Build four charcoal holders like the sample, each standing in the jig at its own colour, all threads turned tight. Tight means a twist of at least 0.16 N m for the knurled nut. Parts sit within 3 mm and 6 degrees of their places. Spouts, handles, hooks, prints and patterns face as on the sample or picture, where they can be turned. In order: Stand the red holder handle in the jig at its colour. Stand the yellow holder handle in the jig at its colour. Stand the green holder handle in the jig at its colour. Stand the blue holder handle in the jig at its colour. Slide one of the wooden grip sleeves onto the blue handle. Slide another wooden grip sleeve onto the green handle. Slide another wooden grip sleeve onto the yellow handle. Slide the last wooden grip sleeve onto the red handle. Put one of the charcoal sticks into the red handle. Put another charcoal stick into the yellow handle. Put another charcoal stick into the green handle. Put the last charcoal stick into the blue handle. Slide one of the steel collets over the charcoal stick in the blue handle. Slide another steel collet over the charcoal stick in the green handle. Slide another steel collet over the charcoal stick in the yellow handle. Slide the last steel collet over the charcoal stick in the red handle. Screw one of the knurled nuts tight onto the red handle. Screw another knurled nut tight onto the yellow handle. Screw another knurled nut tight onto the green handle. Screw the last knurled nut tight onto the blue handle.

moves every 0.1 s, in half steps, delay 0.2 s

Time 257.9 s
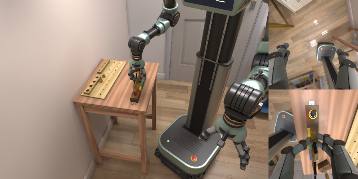C541 R491689490496600501405496531011t500486645i512515646m488512646e544619550 L564654341500600500427500568126t500575645i512426647m488426647e614613400

R500498500500612500500
R500498500500614500500
R499498499499614499500
R499498499499610499500
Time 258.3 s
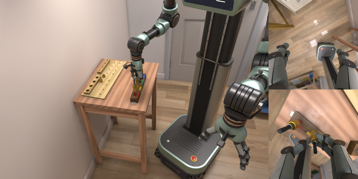C541 R491689490498600504461496592011t500486645i512515646m488512646e544620547 L563654341500600500427500568126t500575645i512426647m488426647e614613400

R499498501500596500500
R499498501500578500500
R500498500500546500500
hold
